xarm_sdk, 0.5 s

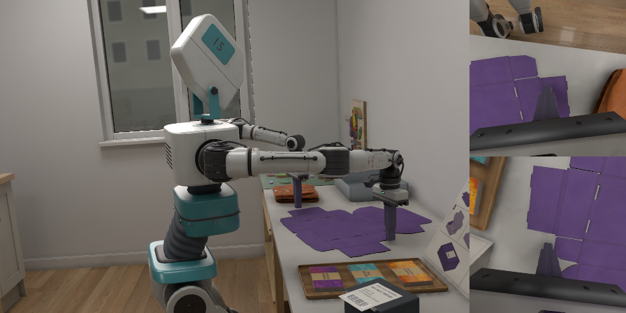R 610 -207 21, 0 -1 -100, 0 100 -1, 0. L 462 209 41, 0 0 -100, 0 100 0, 0. Base. Camera -211 -1413 559, 25 95 -17, 96 -26 -7
right.set_servo_cartesian([609.8, -207.3, 21.1, -179.6, 0.0, 179.9])
right.set_gripper_position(0)
left.set_servo_cartesian([461.8, 209.0, 40.9, -180.0, -0.2, 179.8])
left.set_gripper_position(0)
base.move(0.0, 0.0, 0.0)

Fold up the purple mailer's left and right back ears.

right.set_servo_cartesian([609.8, -207.4, 20.1, -179.6, 0.1, 180.0])
left.set_servo_cartesian([582.1, 208.0, 35.3, -180.1, -0.1, 179.8])
base.move(-0.1, 0.0, 0.0)
